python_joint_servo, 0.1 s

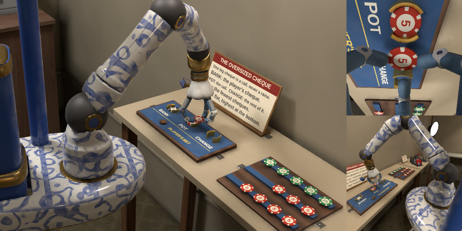R joints -10 39 30 100 -37 54 69, 479 208 44, 6 -19 -98, 98 -15 9, 39, tips 0 -31 133, 23 14 132, -22 13 132. Torso joints 531. Base. Camera -102 -1145 912, 29 82 -50, 95 -30 5
arm.servo_j([-0.183, 0.680, 0.516, 1.751, -0.644, 0.950, 1.197])
arm.gripper.move(0.039)
arm.move_thumb(0.000, -0.031, 0.133)
arm.move_index(0.023, 0.014, 0.132)
arm.move_middle(-0.022, 0.013, 0.132)
torso.move(0.531)
base.move(0.000, 0.000, 0.000)

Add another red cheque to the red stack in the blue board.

arm.servo_j([-0.244, 0.709, 0.517, 1.714, -0.640, 0.967, 1.279])
arm.gripper.move(0.037)
arm.move_thumb(0.000, -0.029, 0.132)
arm.move_index(0.022, 0.012, 0.132)
arm.move_middle(-0.022, 0.012, 0.132)
torso.move(0.530)
